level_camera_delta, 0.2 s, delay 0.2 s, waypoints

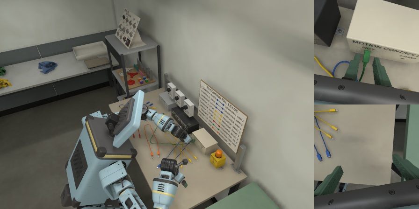R 73 1116 692, 26 94 23, 66 0 -75, 110. L 214 1254 1107, 57 76 29, 44 1 -90, 29. Base. Camera 1310, -3 63 78, 100 4 0

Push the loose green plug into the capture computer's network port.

R500500500 L484483492500500498500 B500500500
